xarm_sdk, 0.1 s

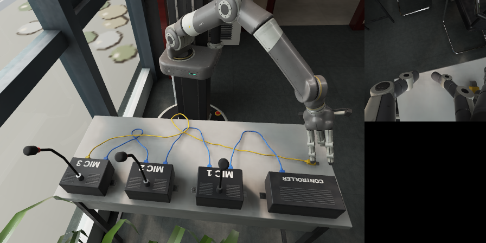R 359 710 47, -9 47 -88, 99 -8 -14, 27, tips 0 -26 175, 30 124 157, 0 24 178, -30 124 158. Base. Camera 1075 400 831, -61 -27 -74, -32 95 -8
arm.set_servo_cartesian([358.5, 710.3, 46.7, -171.0, -26.9, 81.1])
arm.set_gripper_position(149)
arm.move_thumb(0.0, -25.9, 175.3)
arm.move_index(30.3, 124.2, 157.0)
arm.move_middle(0.0, 24.1, 177.6)
arm.move_ring(-30.3, 123.5, 158.1)
base.move(0.0, 0.0, 0.0)

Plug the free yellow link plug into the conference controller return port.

arm.set_servo_cartesian([357.6, 710.3, 41.5, -170.9, -27.2, 81.1])
arm.set_gripper_position(153)
arm.move_thumb(0.0, -25.6, 174.9)
arm.move_index(30.3, 124.5, 156.7)
arm.move_middle(0.0, 23.7, 177.2)
arm.move_ring(-30.3, 125.3, 156.3)
